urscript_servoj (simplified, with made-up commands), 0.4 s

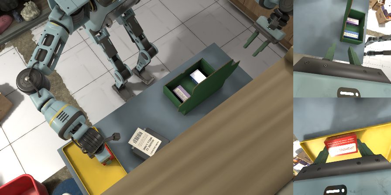R joints 99 68 -76 77 84 -83 -75, 518 -535 812, -1 0 -100, 99 -11 0, 83. L joints 117 19 -65 35 109 -96 -77, 675 163 1002, -9 -63 -77, -99 12 2, 39. Torso joints 375. Base. Camera 862 -525 1914, -33 25 -91, 69 72 -6
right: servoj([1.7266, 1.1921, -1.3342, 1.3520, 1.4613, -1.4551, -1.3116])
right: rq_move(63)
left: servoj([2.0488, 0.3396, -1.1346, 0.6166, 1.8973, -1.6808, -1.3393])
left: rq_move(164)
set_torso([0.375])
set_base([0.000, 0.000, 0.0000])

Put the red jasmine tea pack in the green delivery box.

right: servoj([1.8256, 1.2056, -1.2679, 1.4701, 1.4713, -1.6285, -1.2148])
right: rq_move(81)
left: servoj([2.0487, 0.3395, -1.1346, 0.6155, 1.8973, -1.6810, -1.3403])
set_base([0.000, 0.000, -0.0001])
